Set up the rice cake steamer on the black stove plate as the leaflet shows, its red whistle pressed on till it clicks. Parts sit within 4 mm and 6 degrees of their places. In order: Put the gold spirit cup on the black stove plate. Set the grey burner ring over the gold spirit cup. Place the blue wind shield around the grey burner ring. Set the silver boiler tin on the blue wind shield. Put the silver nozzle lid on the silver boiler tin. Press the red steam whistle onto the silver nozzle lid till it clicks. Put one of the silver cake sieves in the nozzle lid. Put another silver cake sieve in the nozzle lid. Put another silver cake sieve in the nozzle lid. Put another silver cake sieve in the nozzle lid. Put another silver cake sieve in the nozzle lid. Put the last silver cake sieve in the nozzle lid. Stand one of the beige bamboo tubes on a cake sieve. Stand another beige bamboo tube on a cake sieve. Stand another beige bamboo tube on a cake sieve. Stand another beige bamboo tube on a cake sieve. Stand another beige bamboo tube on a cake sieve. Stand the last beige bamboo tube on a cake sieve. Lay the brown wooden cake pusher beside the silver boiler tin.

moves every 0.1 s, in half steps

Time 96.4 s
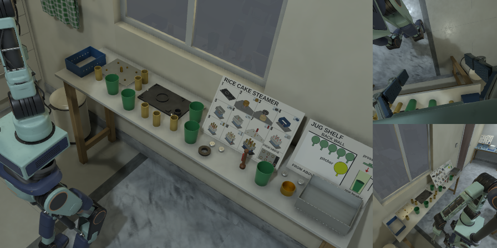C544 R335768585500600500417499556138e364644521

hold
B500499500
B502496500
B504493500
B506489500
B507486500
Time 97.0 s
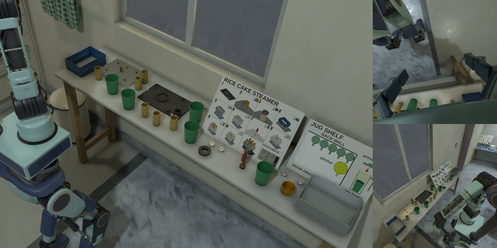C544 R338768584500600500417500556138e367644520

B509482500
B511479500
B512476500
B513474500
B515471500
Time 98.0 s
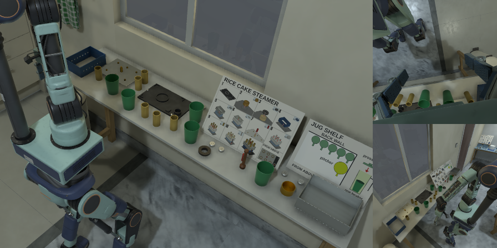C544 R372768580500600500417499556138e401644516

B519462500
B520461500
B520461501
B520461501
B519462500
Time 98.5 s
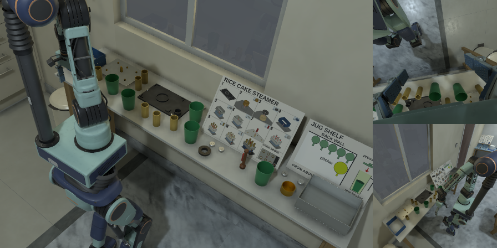C544 R396768577500600500417499556138e424644513

B519462500
B518464500
B517466500
B516468500
B515470500
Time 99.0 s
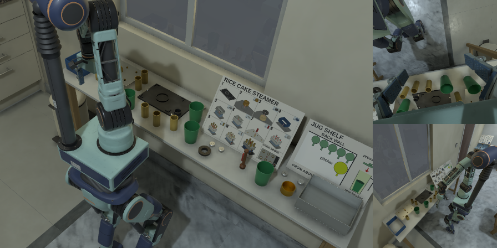C544 R417768574499600500417499556138e446644511

B514472500
B513475500
B511478500
B510481500
B508484500
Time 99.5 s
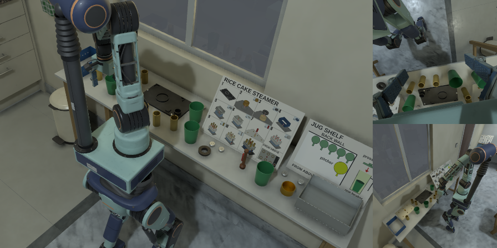C544 R432768573499600500417499556138e460644509

B506488500
B504492500
B503495500
hold
hold
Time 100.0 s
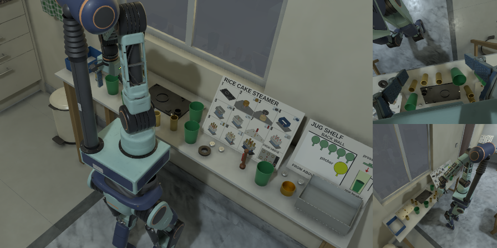C544 R436768572499600500417499556138e465644508

hold
R523504491500496500460
R548508481500492500460
R571512471500490500460
R585514466500488500460
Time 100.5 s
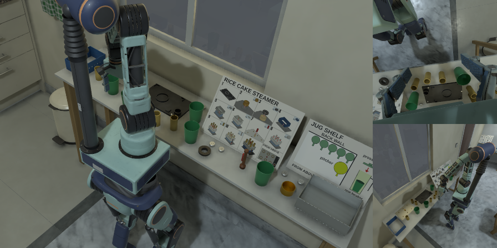C544 R445769569499600500415499552119e468644504

R596514463500486500463
R601512462500484500500
R601512460499484498500
R594512464499486498500
R561508479499490498500
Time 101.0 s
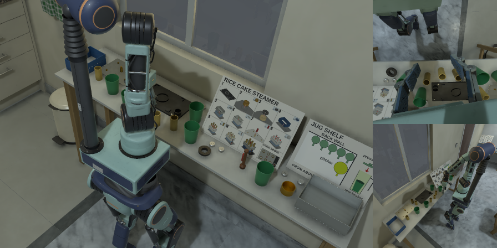C544 R472773558498600501408498540082e474644493

R525502492
hold
hold
hold
R525506500500498500500
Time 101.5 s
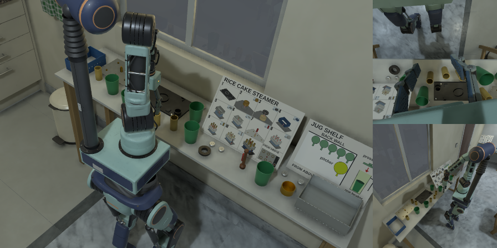C544 R475773557499600500407500538082e474644493

R550510498500494500500
R574514492500492500500
R589514490500488500500
R600512487500486498500
R605512486499486498500
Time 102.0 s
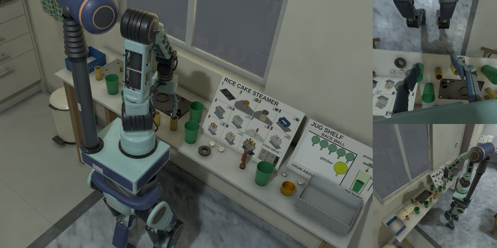C544 R495776555499600500404499529082e474644498

R607512484499486498500
R605512484500486498500
R606514480500486498500
R607514478499486498500
R607512478499486498500
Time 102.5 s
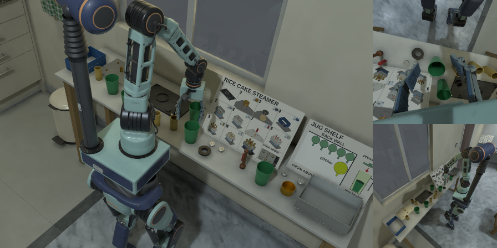C544 R524780550499600500401499516082e478645514

R605512475500486498500e534520569
R602512473500486498500
R603514471499486496500
R604514467499486496500
R602514464500484498500
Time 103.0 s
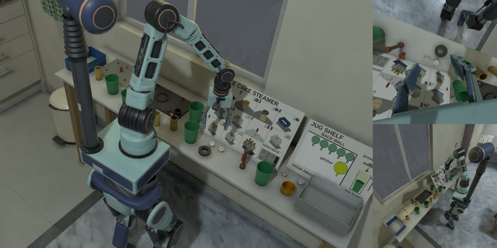C544 R552783542499600499400500503082e491652529

R602512464500484498500
R601514462500484498500
R597514459500486498500
R596514456500486498500e571538504
R596514455500484498500e570540499
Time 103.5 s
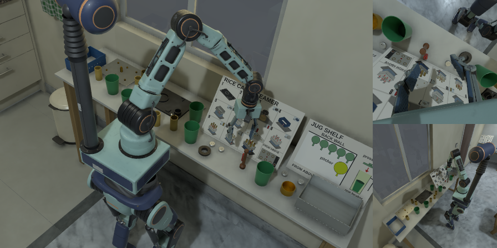C544 R579787531499600499401499488082e512662533

R593516452500484498500e570542491
R594516448500486498500
R592516447500486498500
R591518445500484498500
R589520442500484498500
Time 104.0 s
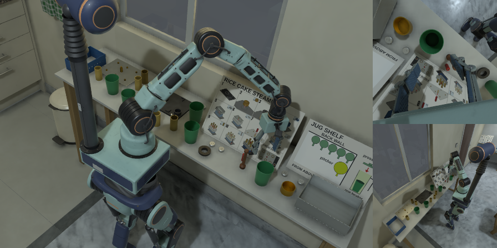C544 R605792517499600499404499473082e532675527

R588522440501484496500
R586522437501486496500e559560462
R582526437500486498500
R575530441500486498500
R560534451500488498500
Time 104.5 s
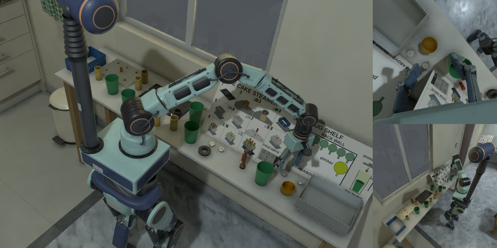C544 R627798500499600500408499460082e549693516

R542532465500492498500
R521522483
R507506496
R502498500499500496500
hold
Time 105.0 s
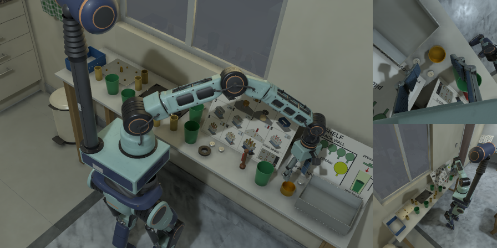C544 R633803496500600500410500457082e553700511

hold
R496528499
R492558498
R491576496500500502500
R491576496
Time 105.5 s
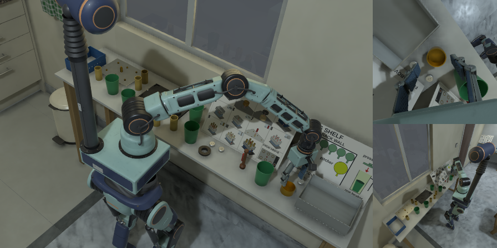C544 R631813495500600500410500457082e554704511

R494564499e512536503
R498548501e507528504
R500524502e504512499
Re502502500
hold
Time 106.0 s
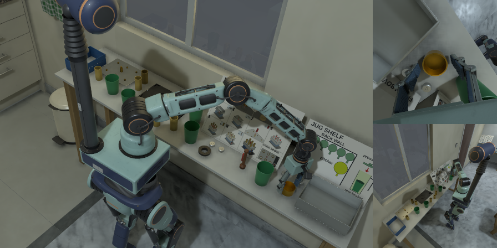C544 R631824495500600500410500457082e556710511

R500500500500500500460
R500500500500500500460
R500500500500500500460
R500500500500500500460
R500500500500500500460
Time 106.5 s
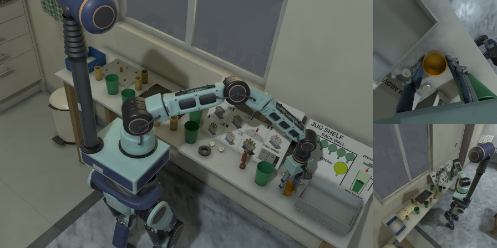C544 R631824495500600500410500457059e556710511

R500500500500500500490
R500500500500500500490
R500500500500500500490
hold
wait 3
R500476500
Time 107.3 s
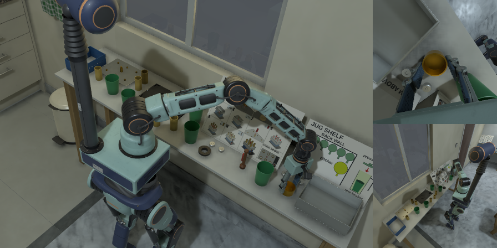C544 R631824495500600500410500457058e556710511

R500448500
R500420500
R498410501
R491410510
R480420520e470446519
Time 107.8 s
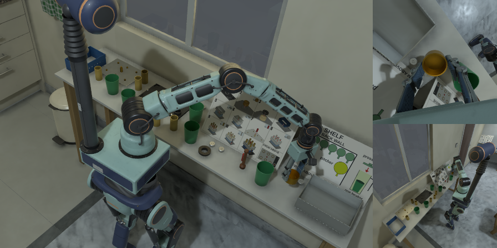C544 R629802496500600500410500457058e551697512

R461432540e460438533
R444444558e450432541
R432456571e443432545
R429466575e443442543
R427476576e442448541
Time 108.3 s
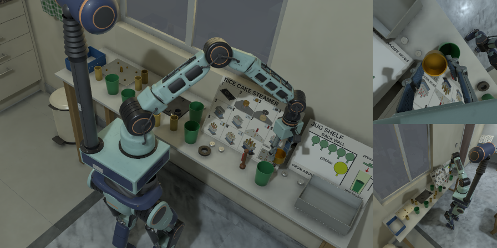C544 R613789513501600500410500457058e537679523

R424480578e441452538
R424486578e442458535
R426490578e443464531
R426492578e445468529
R426494578e445472527
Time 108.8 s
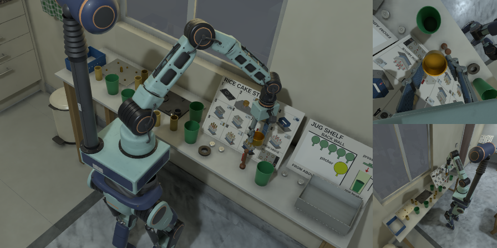C544 R595786532501600499410500457058e521668532

R424496580e446476525
R424500580e447480521
R424500580e449482522
R424502578e451484521
R426504578e453488521
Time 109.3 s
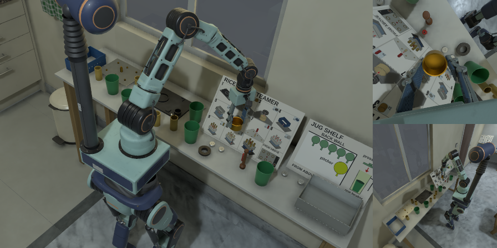C544 R572786556500600500410500457058e506662538

R426504578e455490522
R426506578e458494520
R426508578e460496521
R426508578e459500523
R424508578e461502525
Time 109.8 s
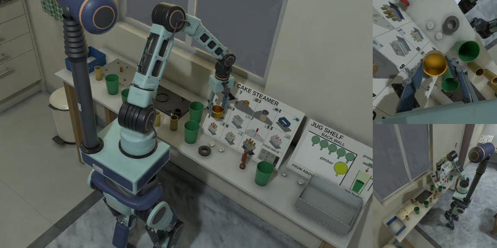C544 R552788578500600499410500457058e495661545

R425512576e462504525
R426512578e464508528
R426514578
R426514578
R427516576
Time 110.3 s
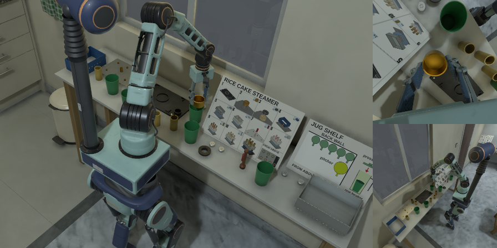C544 R532792599500600499410499457058e485664553

R427518576
R426520578
R427520576e458528537
R426522578
R429526577502500499500
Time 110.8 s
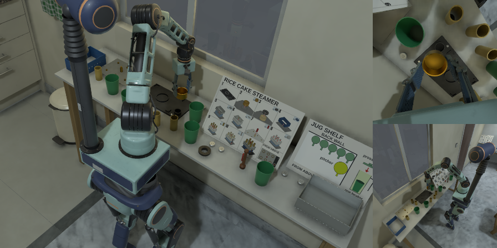C544 R511798620500600499410499457058e475671563

R429530577
R427532574
R430538573
R437544567
R452548550
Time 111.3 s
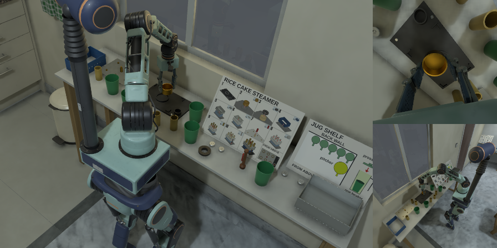C544 R493808639500600499410500457058e466684573

R469546533
R485528517
hold
hold
hold
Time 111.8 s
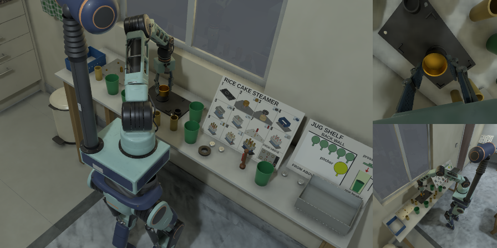C544 R490813642500600500410500457058e465690577

hold
R500500500
R498510500
R492530498499500498500e487520509
R490538498e487524511
R494530499e494518509
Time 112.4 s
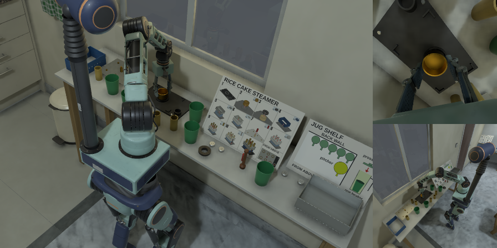C544 R489819642501600499410501457058e464693578

R498518500e500512506
R500516500e501510504
R500512500e501508504
Re500504502
hold
hold
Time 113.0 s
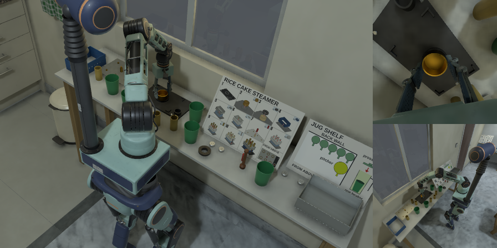C544 R489821642500600500410500457058e464695579

hold
R500508500500500500515
hold
hold
hold
hold
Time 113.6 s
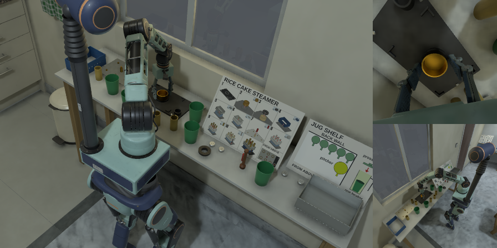C544 R489822642500600499410500457074e464696580

hold
R500488500
R500466500
R502456490500500500506
R507460471500502500500
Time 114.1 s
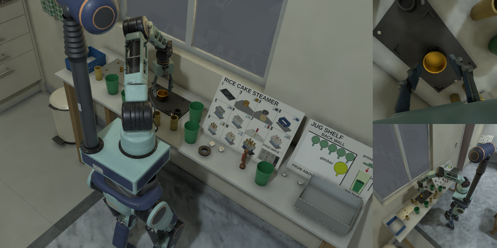C544 R489817641500600500410500457074e464692577

R513466448500504500500
R519468426500506500500
R525470409498506500500
R529472402498506500500e508438454
R534474401498506500500e510444453
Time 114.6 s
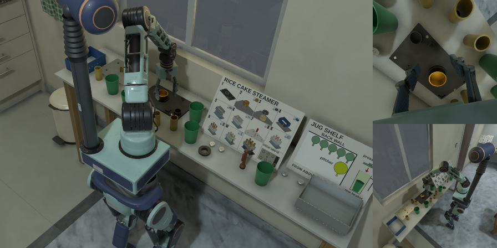C544 R495808621501600500408501461080e465675566

R536476400498508500500e516448453
R540478401498508501500e523452452
R541480403498508501500e525458453
R545482404498508500500e525462453
R549482405498508500500e526466453
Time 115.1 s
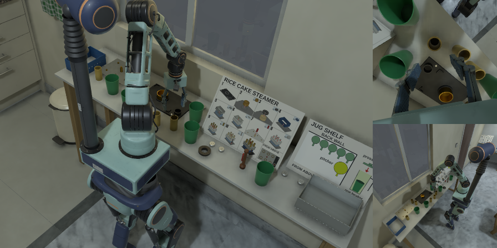C544 R505802594501600500405501468080e472662553

R550484410498508500500e529470458
R554486411498508500500e531476460
R558488412498510501500e532480463
R564490413498510501500e536486466
R567496418498508500500e538490473
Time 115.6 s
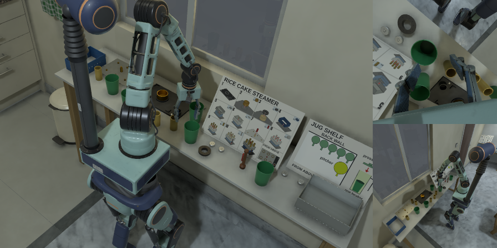C544 R521798570500600500403500476080e481655541

R568500420498508500500e540494479
R569508423498510500500e546502489
R572520430500510500500e554512497
R560534445500506500500e558520509
R542548463499504498500e558528515
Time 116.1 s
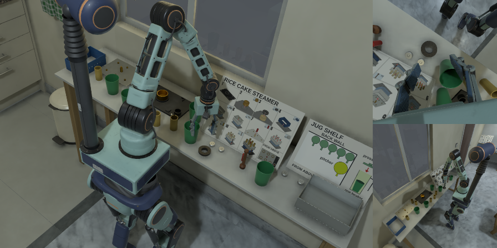C544 R539802550499600500401499484080e495657538

R523556481e555532520
R510562494e552536522
R502548499e539528516
R500522500
hold
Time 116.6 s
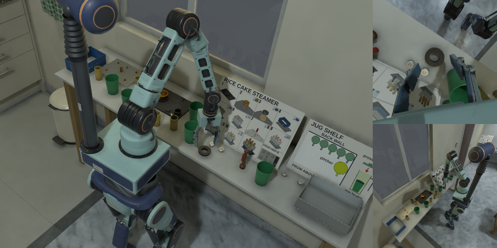C544 R542815548500600499401500484080e507665543

R498500500
hold
R500512498
R502536499502502500500
R502548499501502502500
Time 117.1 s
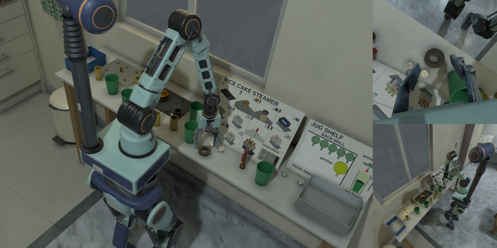C544 R542819548501600500401501485080e511667543

R502544499
R500530500
R498514500
hold
hold
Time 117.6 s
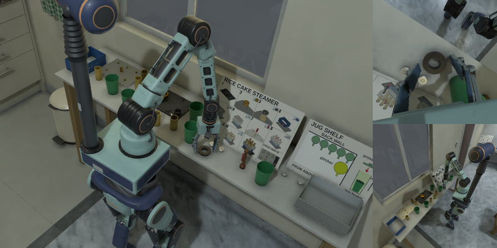C544 R542826547500600500401500485080e517671543

R500498500500500500460
R500500500500500500460
R500500500500500500460
R500500500500500500460
R500500502500500500460
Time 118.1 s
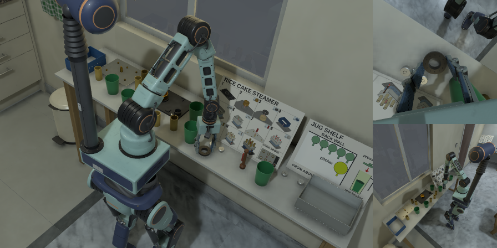C544 R542825547500600500401500485059e517671543

R500500502500500500490
R500500500500500500490
R500500500500500500490
hold
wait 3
R500474498
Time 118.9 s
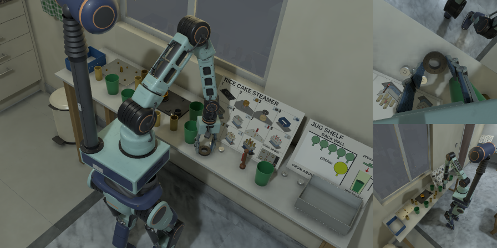C544 R542825548500600500401500485059e517671543

R500444498
R500418500
R500406502
R492408515e414452482
R481416532e417462485
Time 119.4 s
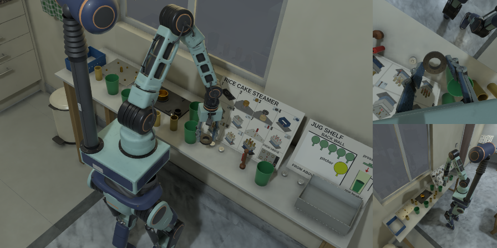C544 R542804549500600501401500485058e499658538

R466434559e425474493
R457452580
R449468592
R446478598500500500500
R444488599
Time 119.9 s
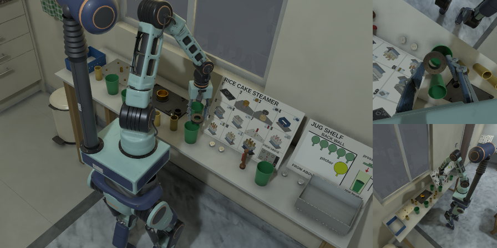C544 R530792570500600500401500485058e482655539

R444494597
R444498599e463518538
R444500599
R444506599
R446508600
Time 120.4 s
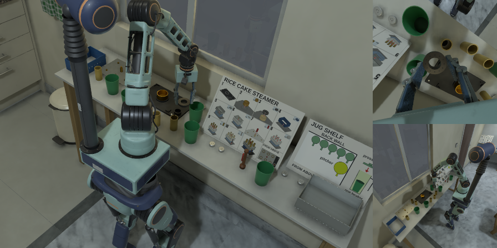C544 R514792597500600500401500485058e473660550

R446510600
R446512598
R444516599e467544549
R444518597
R444520597
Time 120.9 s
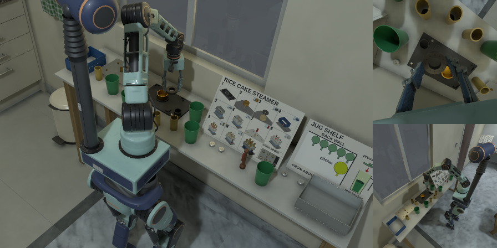C544 R499795623500600499401499485058e465672563

R449520592
R457522580
R466522559
R481514532
hold
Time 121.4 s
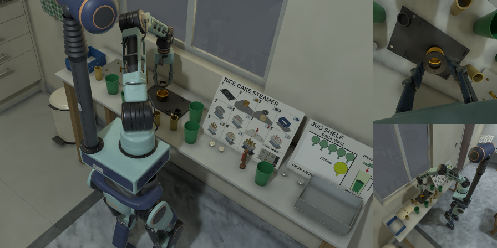C544 R489801642500600499401500485058e461684573

hold
R502498500
hold
R500504500
R500526500500500498500
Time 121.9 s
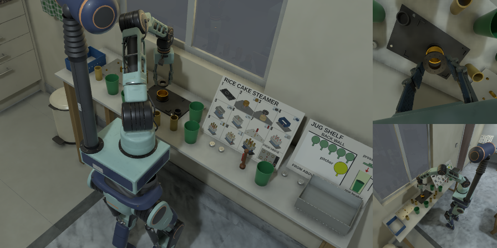C544 R489801642499600500401499485058e462684573

R500550500
R500556500
R500552500
R500536502
R500526500e491520510
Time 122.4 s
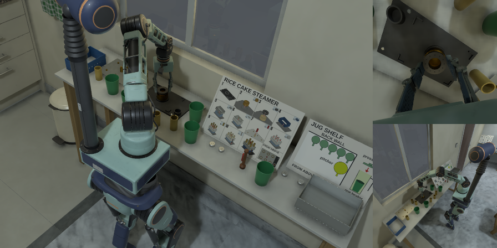C544 R489814642500600500401500485058e462691577

R500516500e492514506
R498514500e499510506
R500506500e501504502
R500506500499500498500e500504502
Re498504501
